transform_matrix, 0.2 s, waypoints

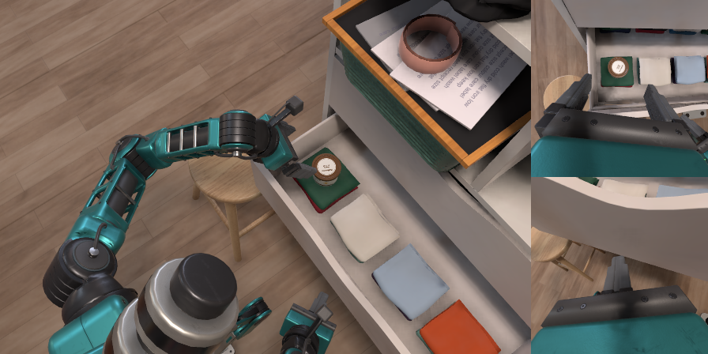R 372 -3 692, 66 35 -67, 47 -88 0, 0. L 495 250 857, 53 -11 -84, -21 -98 0, 94. Camera 245 -85 1721, 17 35 -92, 82 -57 -6
right matrix: 0.592 0.468 0.656 0.372 0.315 -0.884 0.347 -0.003 0.742 0.001 -0.670 0.692; gripper: 0.000
left matrix: 0.822 -0.205 0.531 0.495 -0.173 -0.979 -0.111 0.250 0.542 0.000 -0.840 0.857; gripper: 0.094

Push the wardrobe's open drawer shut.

right matrix: 0.592 0.468 0.656 0.372 0.315 -0.884 0.346 -0.003 0.742 0.002 -0.670 0.693
left matrix: 0.826 -0.206 0.525 0.453 -0.173 -0.979 -0.111 0.260 0.537 0.001 -0.844 0.865
